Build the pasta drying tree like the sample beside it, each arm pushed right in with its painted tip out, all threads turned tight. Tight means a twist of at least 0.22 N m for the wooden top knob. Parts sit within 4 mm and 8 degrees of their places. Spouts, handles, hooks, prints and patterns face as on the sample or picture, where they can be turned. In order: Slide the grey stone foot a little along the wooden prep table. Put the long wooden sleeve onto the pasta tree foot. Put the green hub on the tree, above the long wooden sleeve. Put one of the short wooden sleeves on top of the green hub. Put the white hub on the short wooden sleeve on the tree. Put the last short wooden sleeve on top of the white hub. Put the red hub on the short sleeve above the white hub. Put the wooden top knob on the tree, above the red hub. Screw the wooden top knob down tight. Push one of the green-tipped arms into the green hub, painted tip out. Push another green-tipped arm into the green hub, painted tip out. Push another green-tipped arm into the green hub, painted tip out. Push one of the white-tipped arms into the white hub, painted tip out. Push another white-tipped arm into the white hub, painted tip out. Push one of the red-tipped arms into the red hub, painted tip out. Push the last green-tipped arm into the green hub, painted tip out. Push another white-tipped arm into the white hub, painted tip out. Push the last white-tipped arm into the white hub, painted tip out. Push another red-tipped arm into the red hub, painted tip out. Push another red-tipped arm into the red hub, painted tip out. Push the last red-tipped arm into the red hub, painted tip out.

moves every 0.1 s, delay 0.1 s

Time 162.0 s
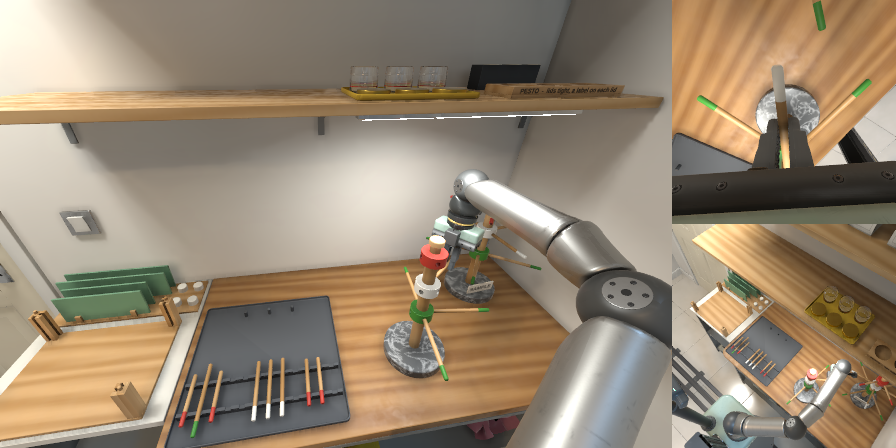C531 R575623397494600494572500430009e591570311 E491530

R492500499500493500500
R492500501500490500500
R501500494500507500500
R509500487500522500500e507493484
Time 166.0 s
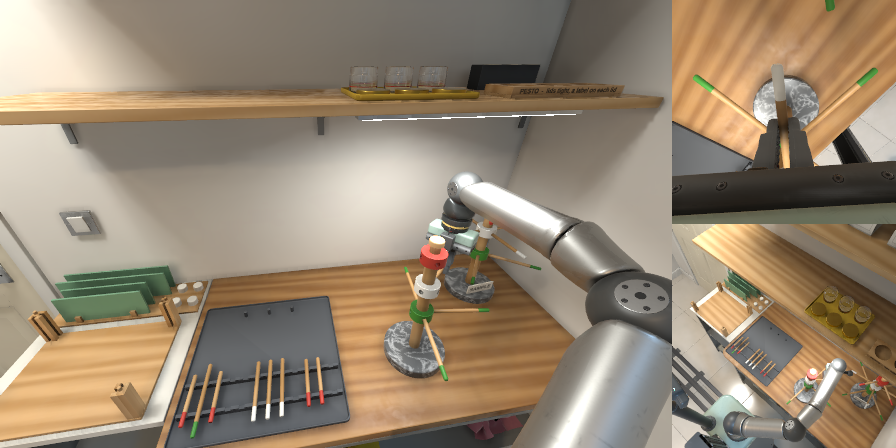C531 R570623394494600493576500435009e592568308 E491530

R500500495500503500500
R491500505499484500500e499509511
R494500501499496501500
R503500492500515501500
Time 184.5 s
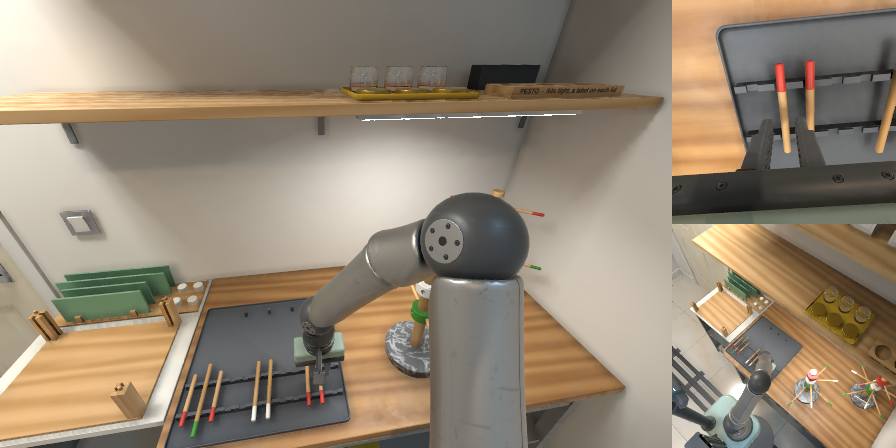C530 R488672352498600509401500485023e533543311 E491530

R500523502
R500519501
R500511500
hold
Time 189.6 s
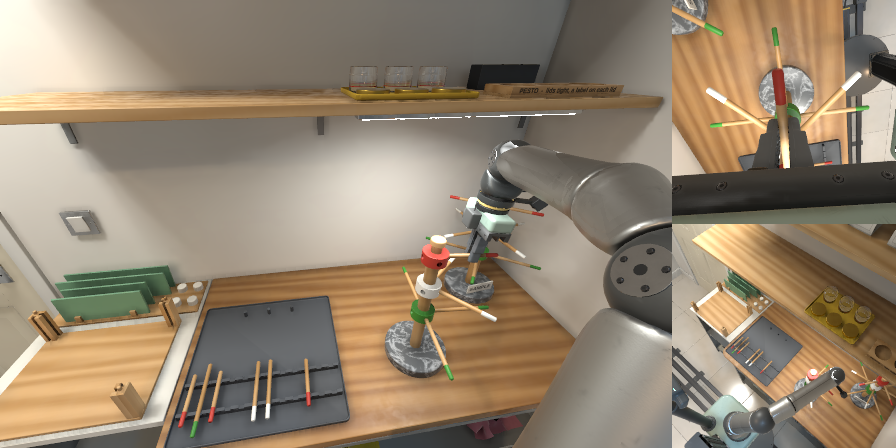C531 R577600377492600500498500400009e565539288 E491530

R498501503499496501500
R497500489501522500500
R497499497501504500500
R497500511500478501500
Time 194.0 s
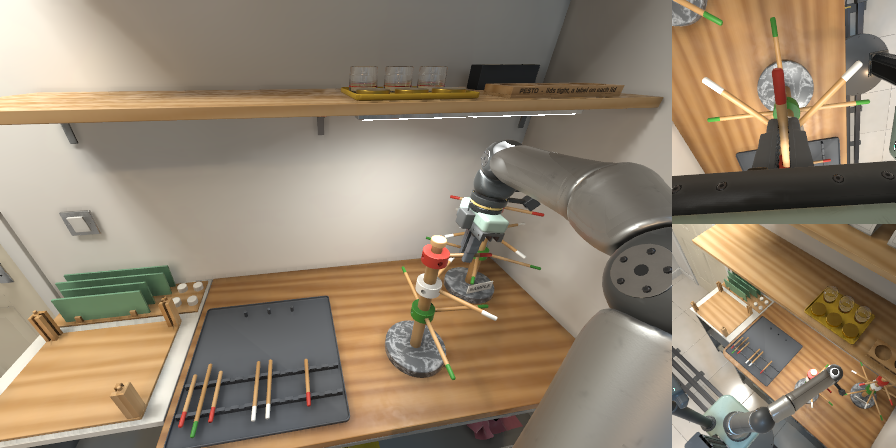C530 R573600377492600500499500400009e566539288 E491530

R498500502499496501500
R497500492500515501500
R497499498501503500500
R497500508500484500500
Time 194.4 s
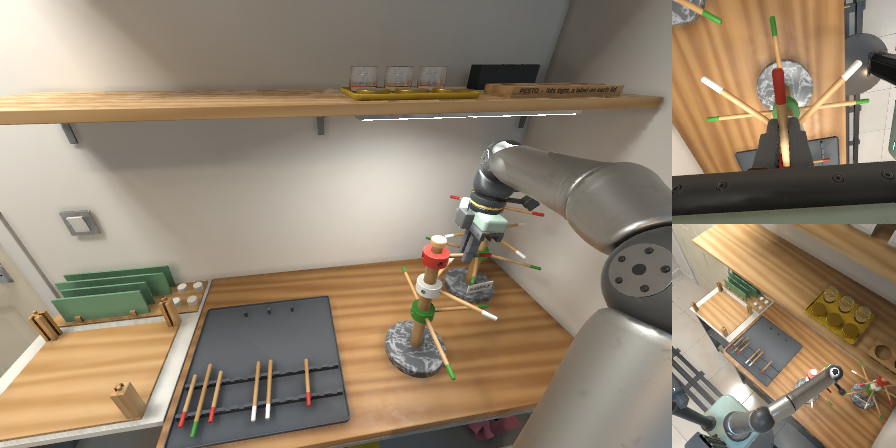C530 R573600377492600500500500400009e565539288 E491530

R498500502499496501500
R497500492500514501500
R497499498500503500500
R497500507500485500500
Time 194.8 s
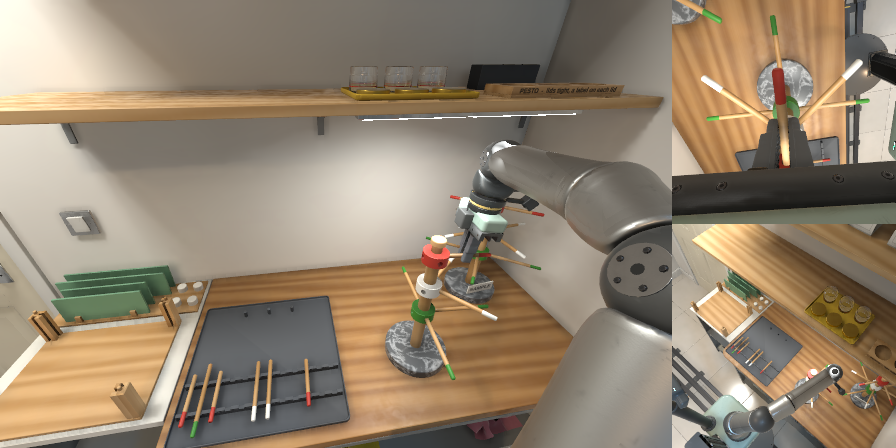C531 R573601377491600500501500400009e565538288 E491530

R498500503500496501500
R497500493500514500500
R496500498500502500500
R497500507499484501500
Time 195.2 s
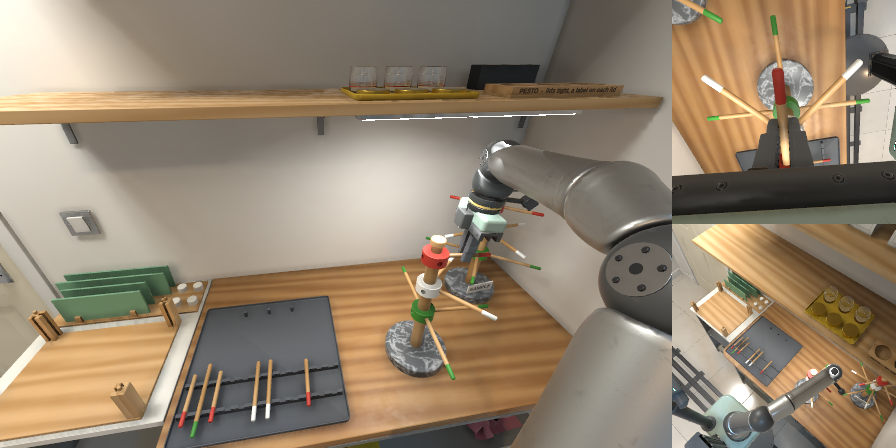C530 R573600377492600500500500400009e564538288 E491530

R498501503499495501500e507504504
R499500494500512500500
R501500495501508500500
R503500502500496501500
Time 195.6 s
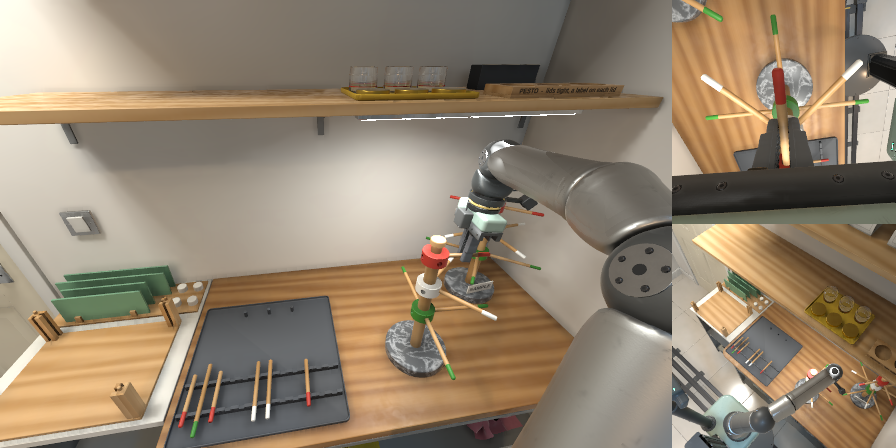C530 R573600377492600500501500400009e565539288 E491530

hold
R501499501500498500500
hold
hold
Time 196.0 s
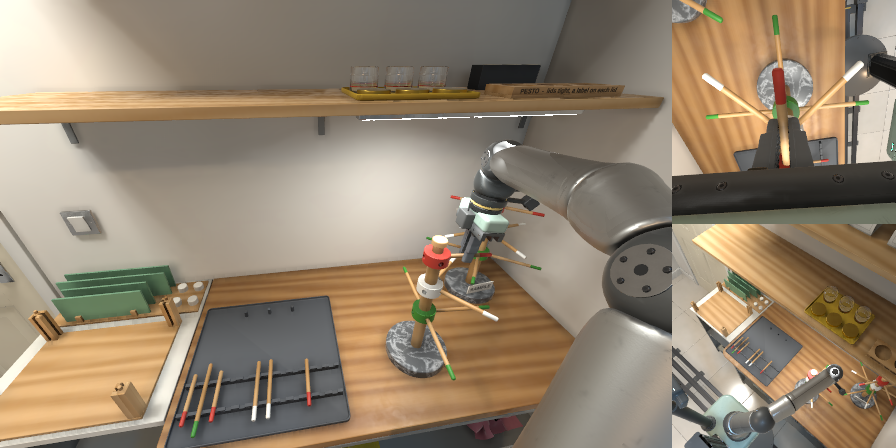C531 R573601378491600499506500400009e566539289 E491530

R501500501500500500514
hold
R500500500
hold
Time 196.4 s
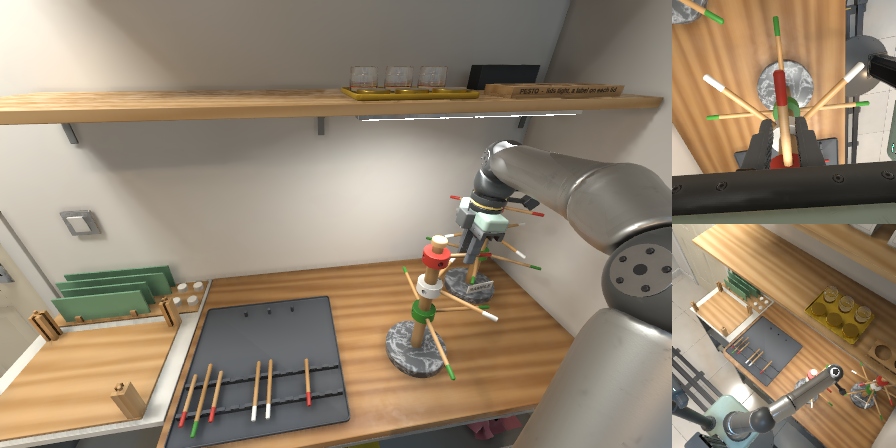C531 R574601378491600499506500400023e566540289 E491530

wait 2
R501486500
R501470500
R492459497500501500500
R480455494500503500500
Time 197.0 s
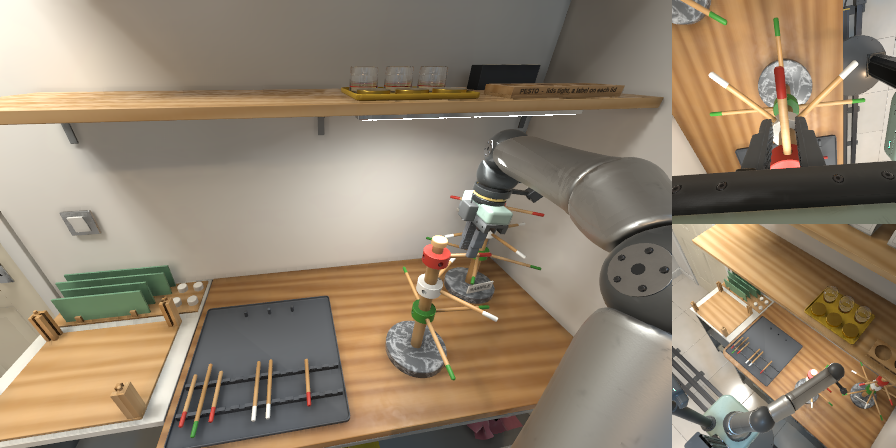C531 R574594378491600499506500400023e566539289 E491530

R464462490500505500500
R451476487500508500500
R443493485499511499500
R442507485499514499500
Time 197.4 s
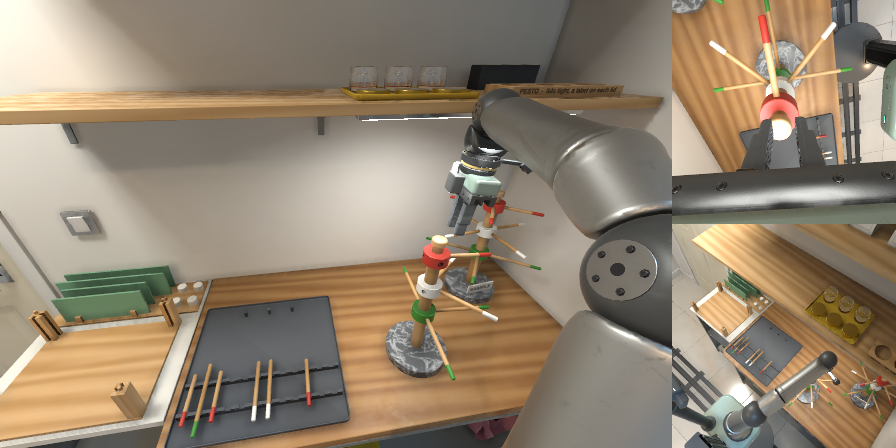C531 R559578374491600500498500400023e555535285 E491530

R444519487500515500500
R447527488500516500500
R449533489500517500500
R451536490500516500500
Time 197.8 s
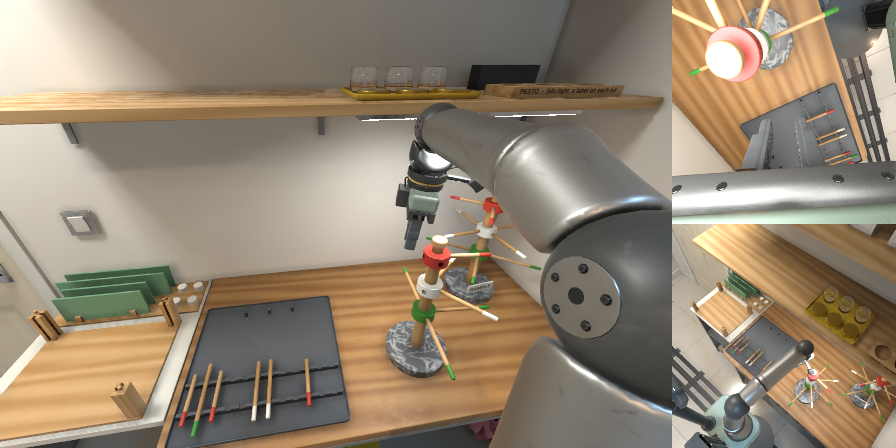C531 R534585368493600501475500403023e541530277 E491530

R452537489500516500500
R453538489500517500500
R453538490500517500500
R453537490500516500500e505502512
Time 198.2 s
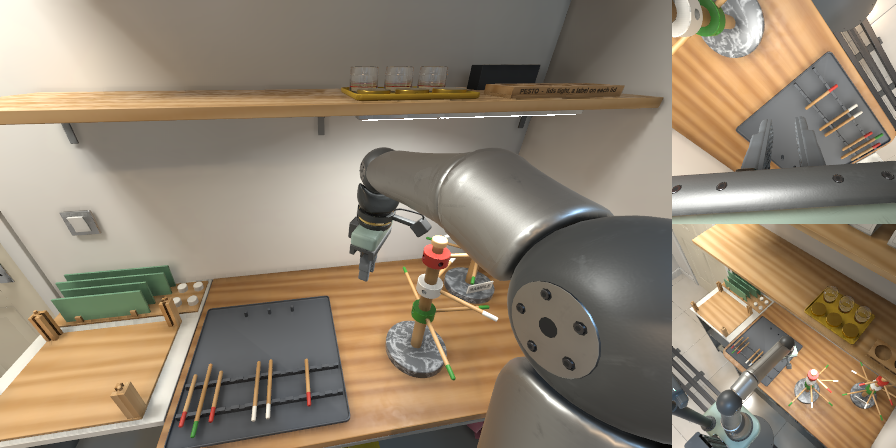C531 R512602363494600503451500413023e534529274 E491530

R452537489500516500500
R452537489500517500500
R451537489500517500500
R451536489501517501500
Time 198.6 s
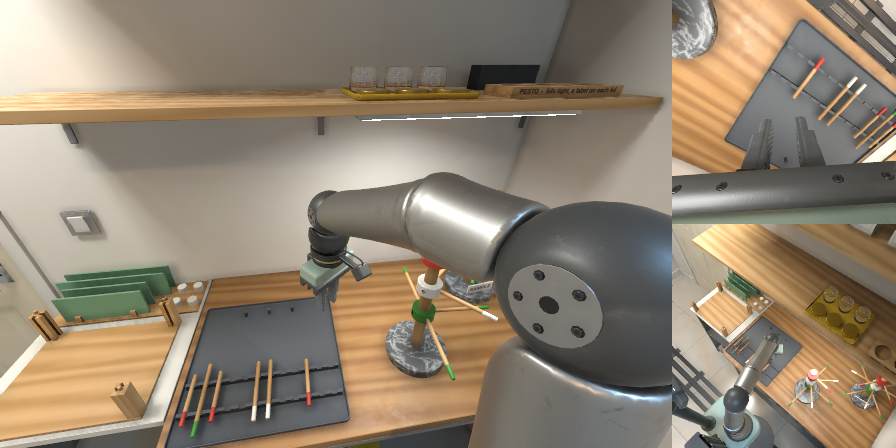C531 R488621357496600504429500430023e536532286 E491530

R451535488501517501500
R451535487501517501500
R450535488501517501500
R450534487500516500500
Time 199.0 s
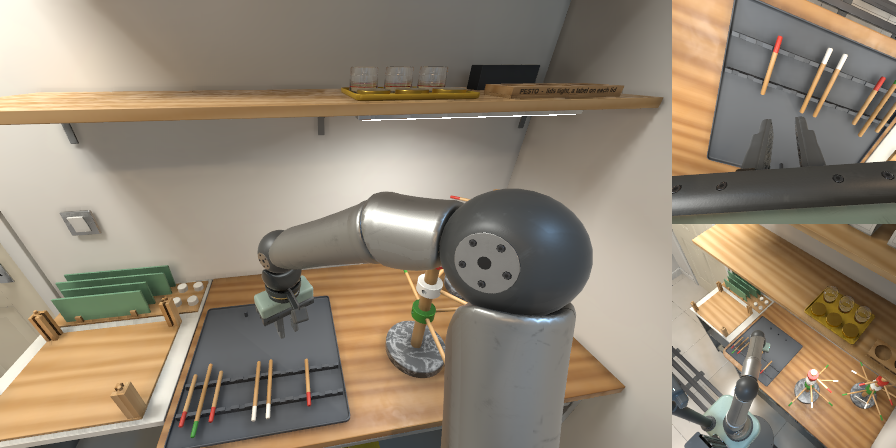C531 R469636353497600506415501448023e531535296 E491530

R450534487500516500500
R449534488501516501500e463520526
R449533487501514501500e460522523
R450533487501512501500e457524518
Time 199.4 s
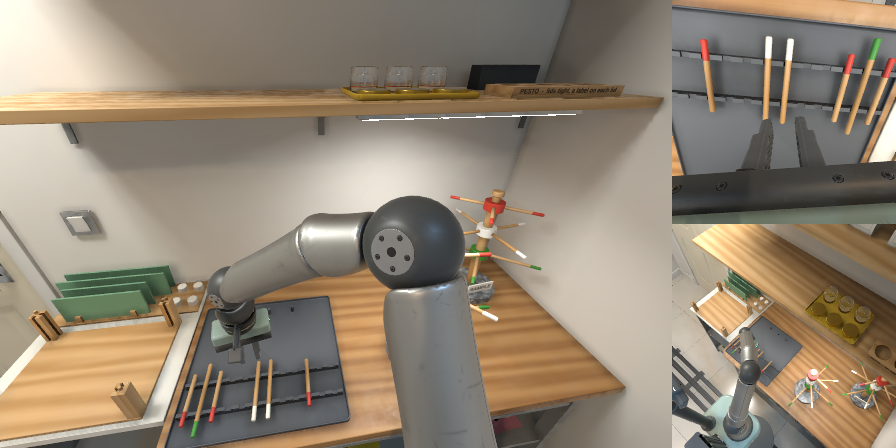C531 R446651347498600507405501470023e516544310 E491530

R450532487501509501500
R453530488501506501500
R463525491
R475518493500501500500
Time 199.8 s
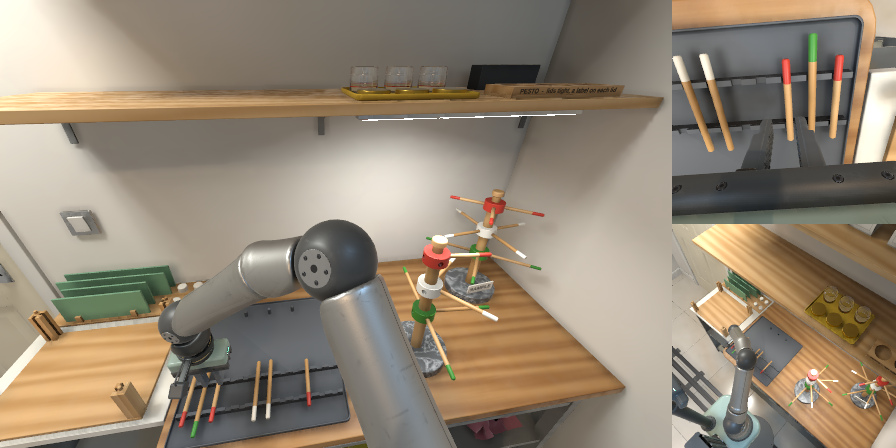C531 R422667341499600509401500484023e493557317 E491530

R488508497
hold
hold
hold
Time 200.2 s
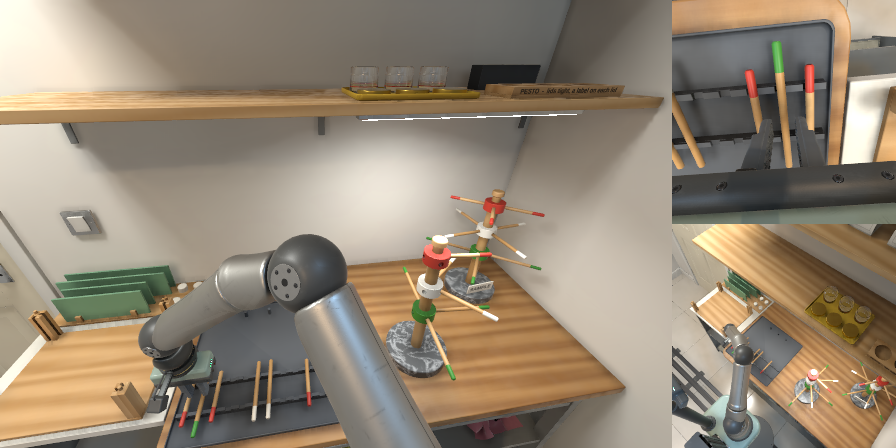C531 R417670340499600509401501485023e490560317 E491530

R500511501
R500521502
R500523502
R501519502
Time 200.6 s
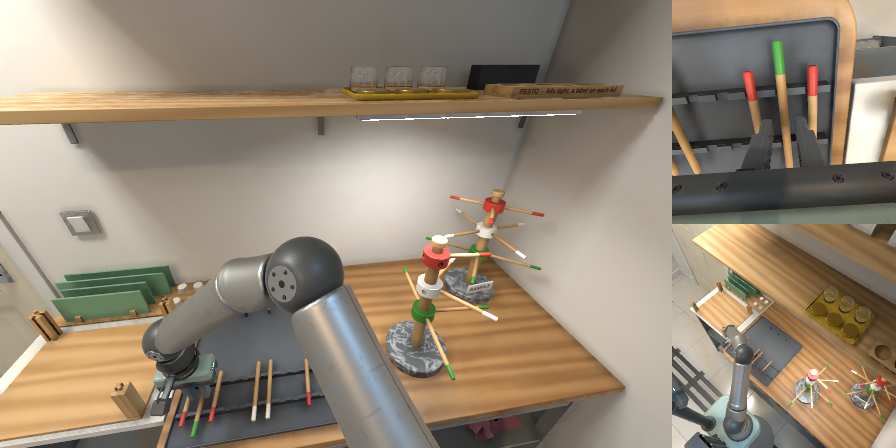C531 R417675340499600508401500485023e488562319 E491530

R500512501
hold
hold
R501499500500500500477
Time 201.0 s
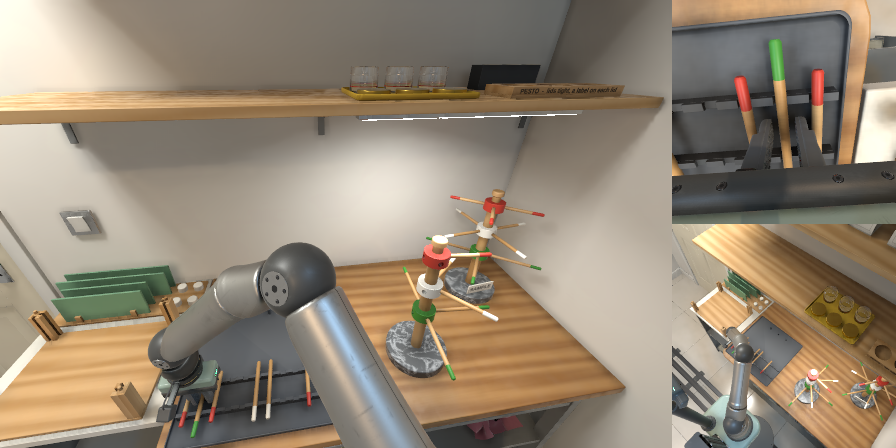C531 R417680341499600509401500485023e486565320 E491530

hold
R500500500
hold
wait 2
R501488500e507495500
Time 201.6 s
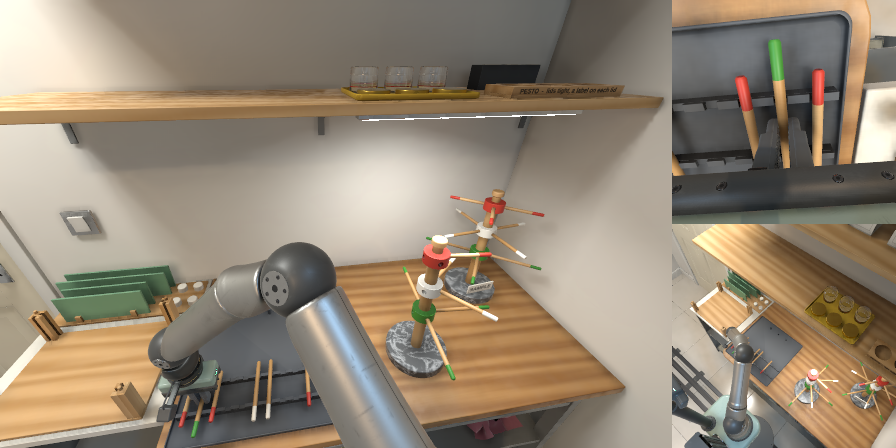C531 R417680341499600509401500485009e486564320 E491530

R505476502
R520471507500504501500
R536472511499509501500
R549474515499517500500
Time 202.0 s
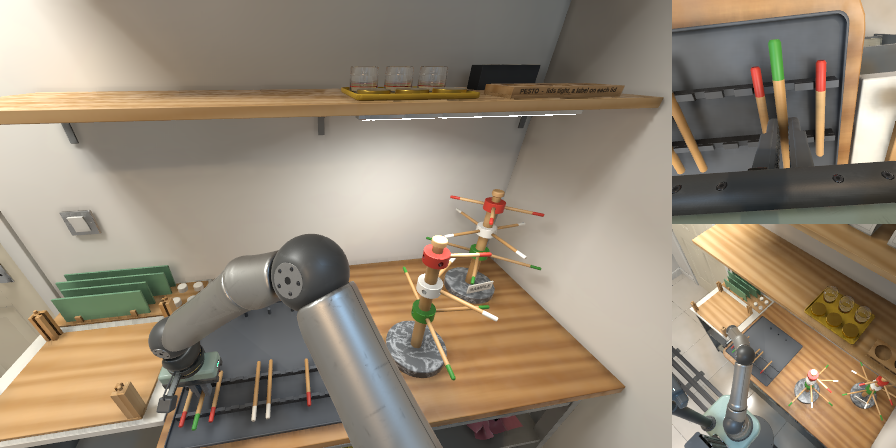C531 R422672342499600509401500487009e492559318 E491530

R555477517498524500500
R556480518498529500500e535478487
R557483518499531500500e531481486
R557485518499531499500
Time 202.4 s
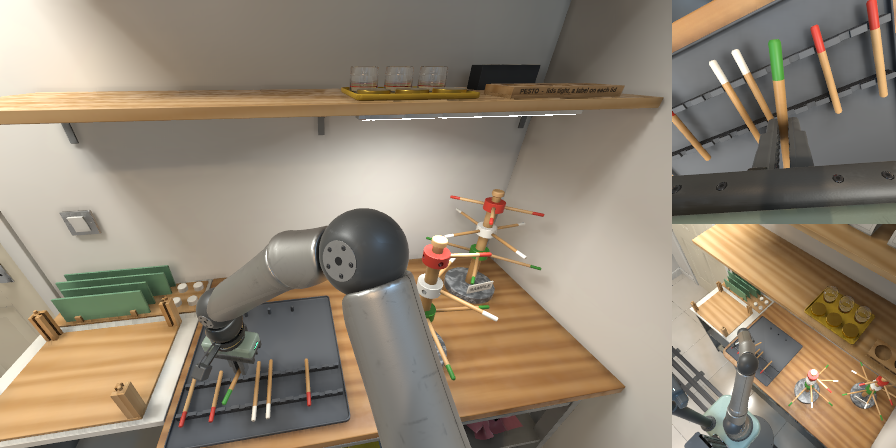C531 R448660350501600507404499528009e511545311 E491530

R557485518499531499500
R557486518499531499500
R557487518499531499500
R557488519500531499500
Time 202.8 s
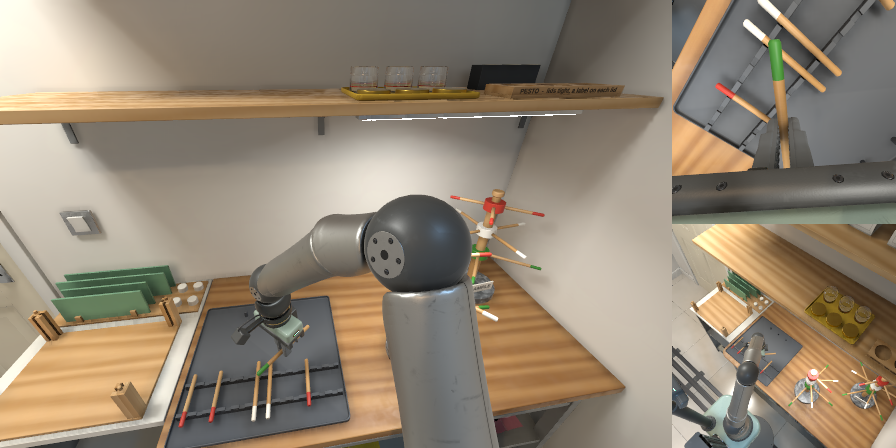C531 R473654358504600504428500569009e521539303 E491530

R557490520500531499500
R557490519500530499500
R557490519501529498500e516497497
R558490519501525498500
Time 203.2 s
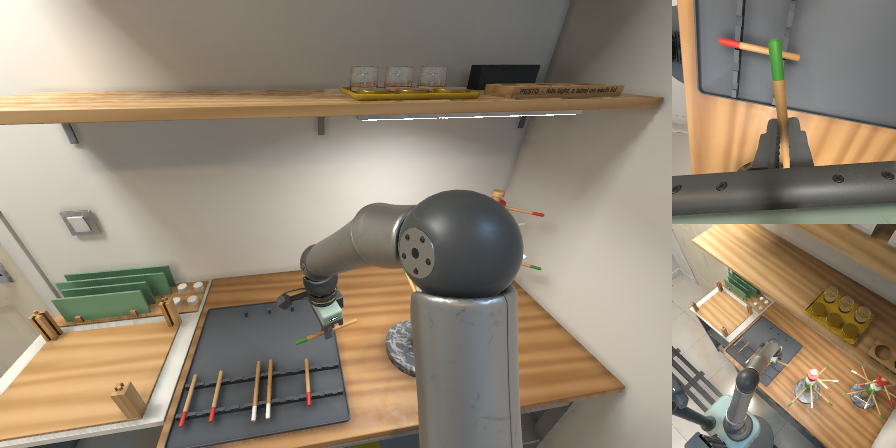C531 R496650366506600502463501593009e526537300 E491530

R558491519500520499500
R546493515500512499500
R532496510501505499500
R516499505
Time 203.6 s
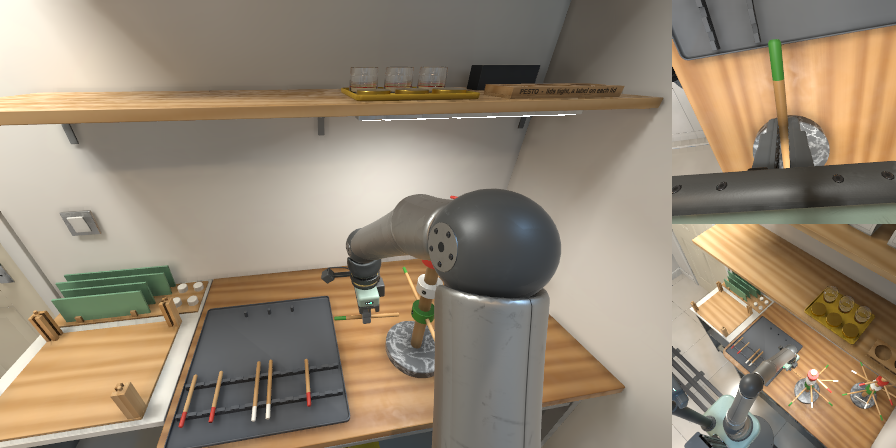C531 R521646374508600500493501600009e533537300 E491530

R505500501
R500500500
hold
hold
R503500500
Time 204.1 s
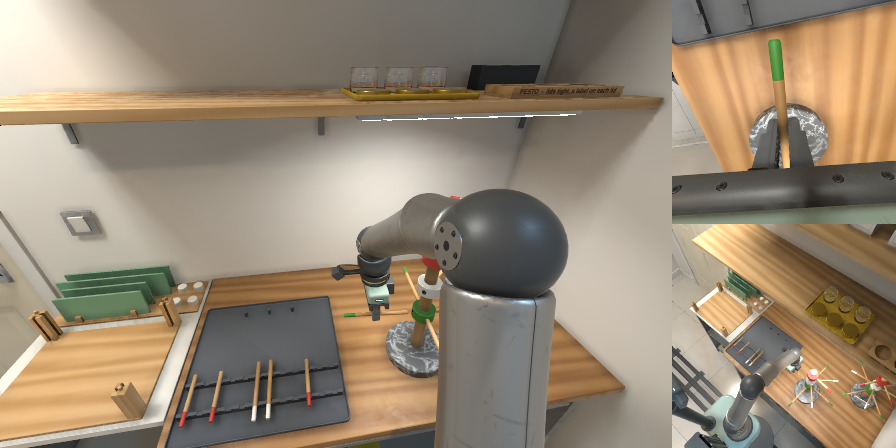C531 R524646375509600501494500600009e534537300 E491530

R507500500
R508500501
R507500500500499500500
R506500495500493500500
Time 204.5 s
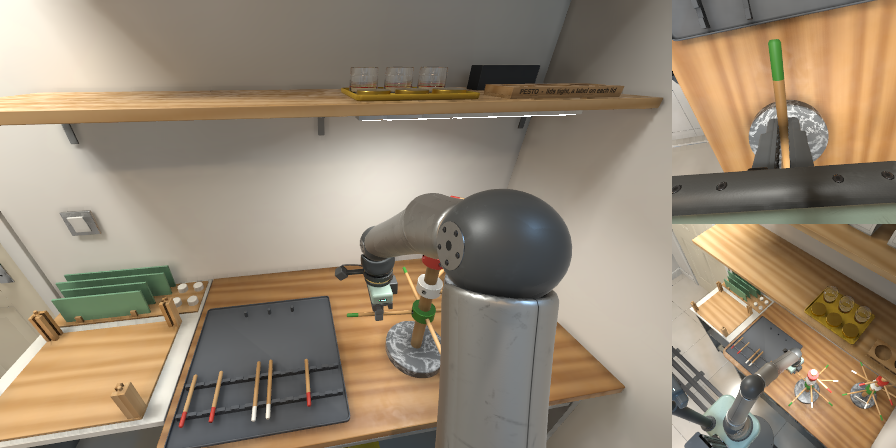C531 R527646375508600501493500600009e535537300 E491530

R506500493500491500500
R505500506499508500500
R505500517499523499500
R506501502500502499500
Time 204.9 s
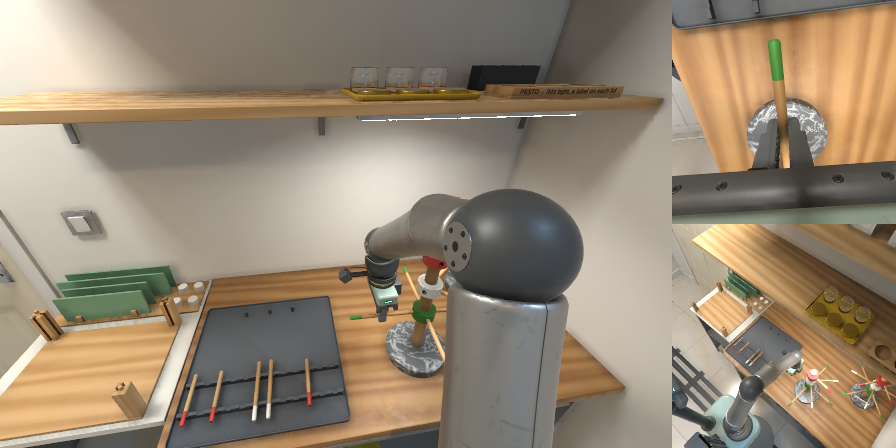C531 R528646376507600499498501600009e535538302 E491530

R506500483501477499500
R506499496501495499500
R504500516499522499500
R505501504499505499500
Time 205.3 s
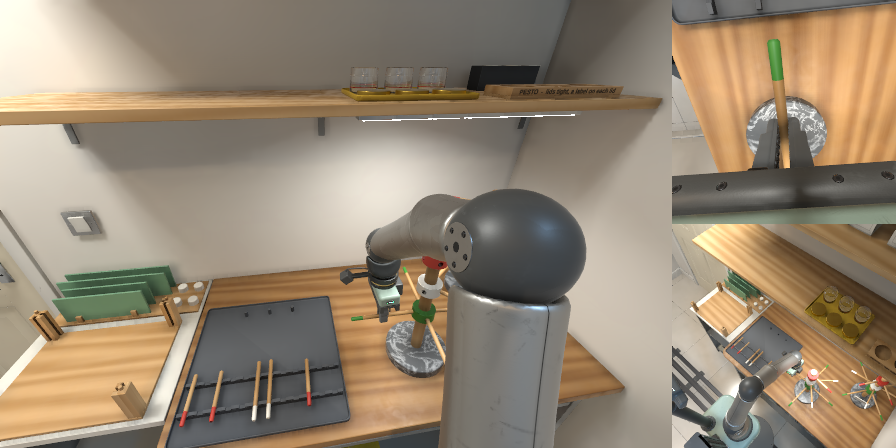C530 R529645375508600501490499599009e535537300 E491530

R506501484500478500500
R506500496501496500500e505499497
R504500516500522499500e502508515
R505501504499505499500
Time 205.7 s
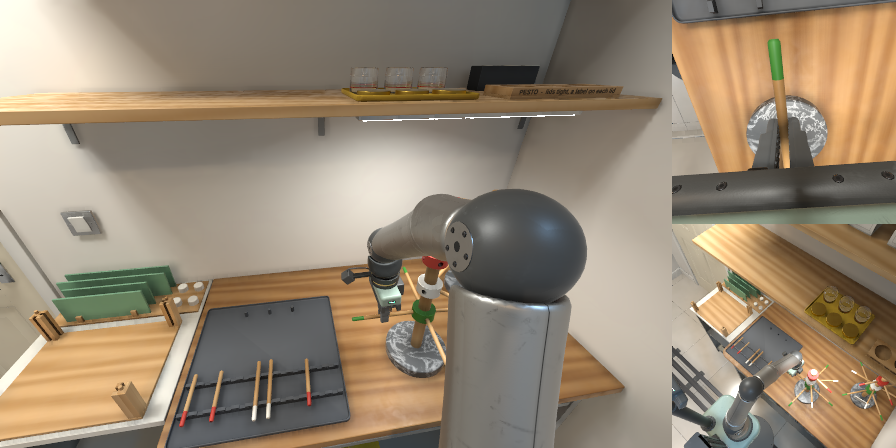C530 R530645375507600501490499599009e536537300 E491530

R506500484500478499500
R506499496501495499500
R504500516500522499500
R505501505499506499500
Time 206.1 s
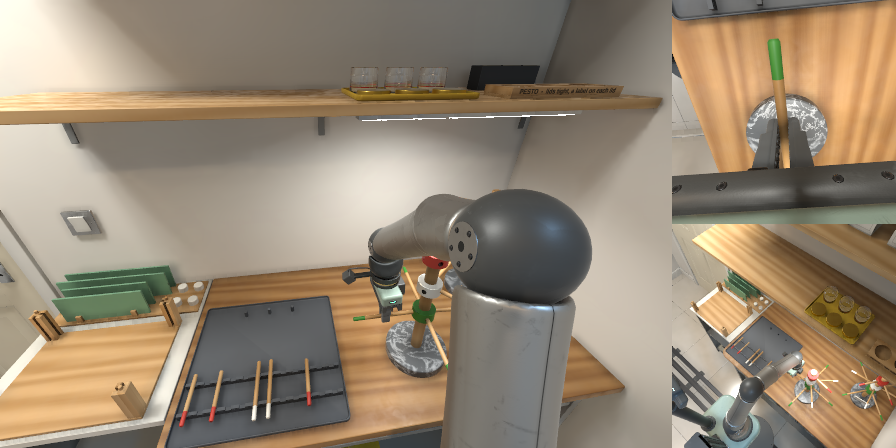C531 R530645375508600500495500600009e536538302 E491530

R506500485500480500500
R505499496501495500500
R504500514499519499500
R505501504499505498500
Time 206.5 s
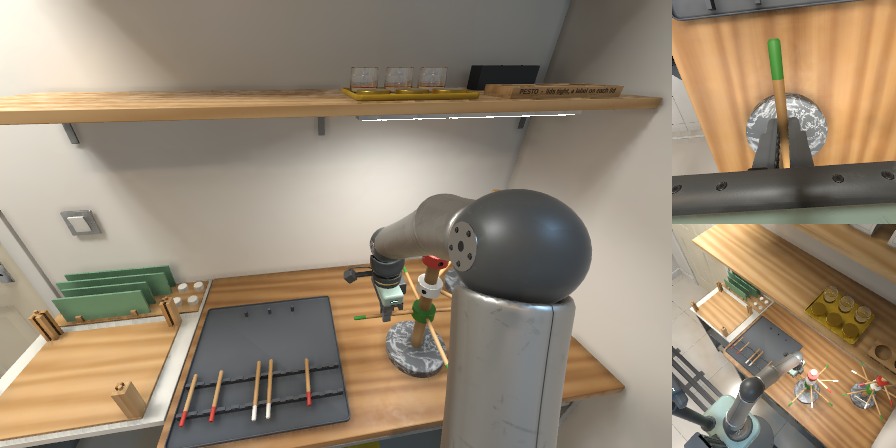C531 R531645375507600500495500600009e536538302 E491530

R506500487501482499500
R506500496501496500500
R504500513499518499500
R505501504499504499500
